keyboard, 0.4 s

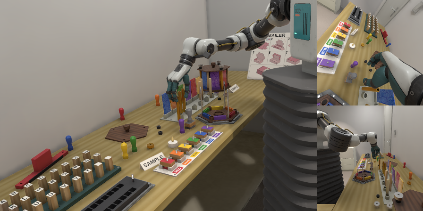R 53 407 1305, 0 100 0, -80 0 -60, 45, tips 15 18 125, 23 77 126, 6 79 126, -10 40 66, -21 39 59. Base. Camera 546, -3 32 95, 99 10 0

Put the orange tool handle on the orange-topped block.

> a48 r15 w82 e14 x11 thumb 0 5 -1 index 0 -4 0 middle 0 -2 -1
